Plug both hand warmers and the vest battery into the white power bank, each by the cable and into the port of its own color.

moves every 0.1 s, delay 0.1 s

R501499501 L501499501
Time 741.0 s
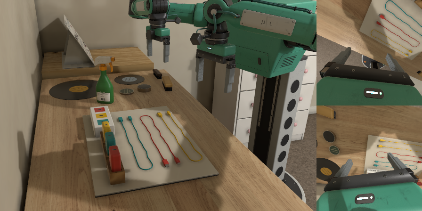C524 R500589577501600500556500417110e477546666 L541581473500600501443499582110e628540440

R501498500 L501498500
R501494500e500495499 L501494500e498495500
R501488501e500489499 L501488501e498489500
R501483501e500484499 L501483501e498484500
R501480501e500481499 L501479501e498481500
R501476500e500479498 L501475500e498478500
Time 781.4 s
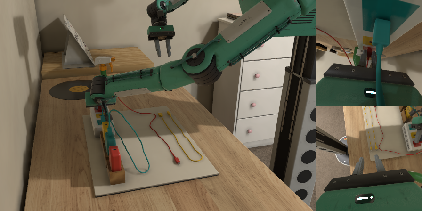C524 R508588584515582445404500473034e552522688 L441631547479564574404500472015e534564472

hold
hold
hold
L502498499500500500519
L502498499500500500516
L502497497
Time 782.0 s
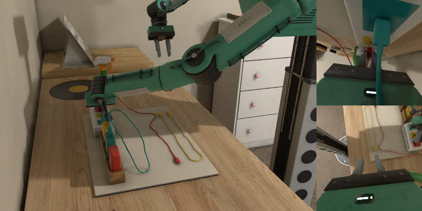C524 R508588584515582445404500473034e552522688 L441631547479565573404500472021e534564472

L503495493e499499492
L505490487e501500481
L508484482499501500500e504499471
L521479477495501499500
L534475474489501497500
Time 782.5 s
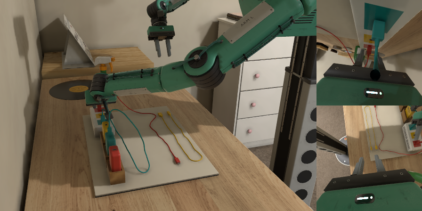C524 R508588584515582445404500473034e552522688 L442627542479565573404500473031e535564463

L542476472481502495500
L544480471476502493500
L544483468474501493500
L543484465473501493500
L543485462473502493500e492472481
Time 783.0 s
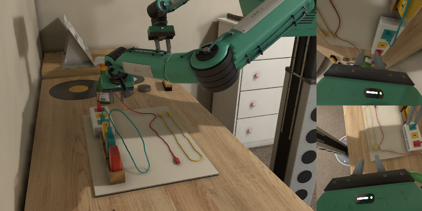C524 R509588584515582445404500473034e552522688 L464616527487588546403499475031e536554436

L543487461474502493500e493474485
L543489459475502493500e495478487
L543491458475502493500e497482490
L542495457475502494500e498486492
L541499456475501494500e499489493
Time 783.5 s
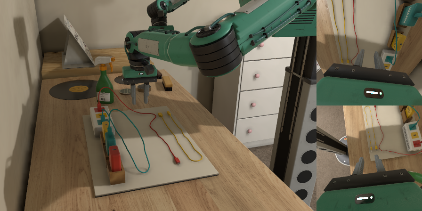C524 R509588584515582445404500473034e552522688 L485610508499600504403500478031e534541426

L541505456475501494500e500495496
L539511456476502495500e503503498
L536522459477502495500e508517501
L532532463478501495500e512529505
L524537473482501496500e510528510
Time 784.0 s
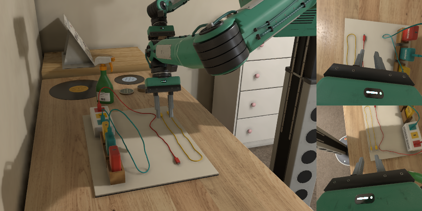C524 R509588584515582445404500473034e552522688 L506613484507591460402499481031e537541422

L514537483487501498500e504521513
L507530491492501499500
L504522495496501499500
L502514497498501500500
L502508498
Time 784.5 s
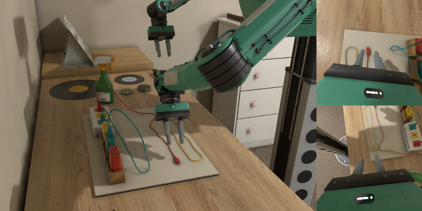C524 R508588584515582445404500473034e552522688 L515632473511577437401500483031e540552428

L501503499500500500500
hold
hold
L501499500
hold
hold
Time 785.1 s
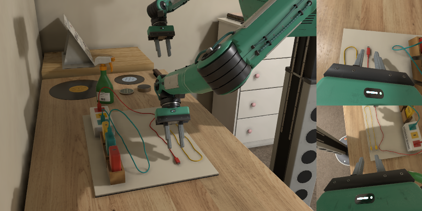C524 R509588584515582445404500473034e552522688 L516635473511577437401500483031e540554429

hold
L501503497
L502507495
L502512493
L502516492
L503516493500501500500
L502512496e500502503
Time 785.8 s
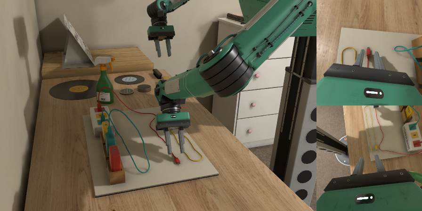C524 R509588584515582445404500473034e552522688 L516640471511577437401500483031e542555428

L501507499
L500503499
L501501499
hold
L501499500500500500469
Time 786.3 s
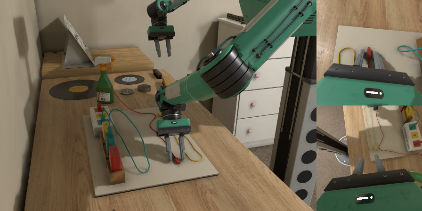C524 R509588584515582445404500473034e552522688 L516644470511576436401500484031e542556429

hold
hold
L501500499
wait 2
L501497499
L501494499
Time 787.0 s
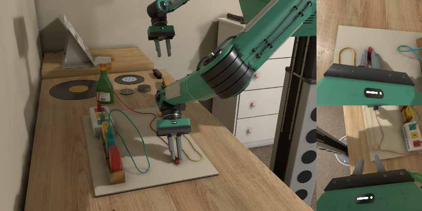C524 R509588584515582445404500473034e552522688 L516644470511576436401500484012e542556429

L500488498501500500500
L498482497504500501500
L493474494512499502500
L489468491522498503500e515472456
L485467488528497504500e525469448
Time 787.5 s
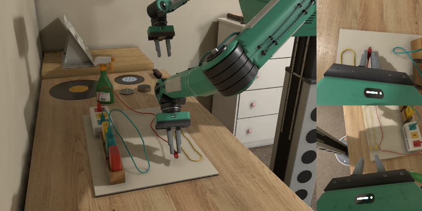C524 R508588584515582445404500473034e552522688 L515636469510582443401500483012e544552422

L482470487531497505500e534472449
L480474487533498506500e539475454
L479476487533498507500
L477478487533498507500
L475480487534498507500
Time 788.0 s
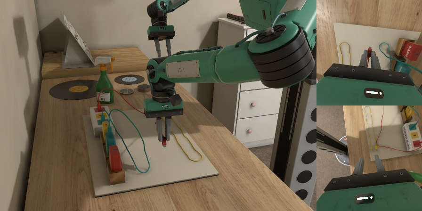C524 R509588584515582445404500473034e552522688 L504620462501600498402501479012e562537396

L474482487534498507500
L473484487533497507500
L472487487531497508500
L473490487528497508500
L477493490522498506500
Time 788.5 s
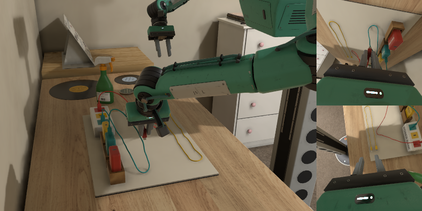C524 R509588584515582445404500473034e552522688 L489611455487582556403501476012e578537388

L481496494516499505500
L487499497509499503500
L493500498
hold
hold
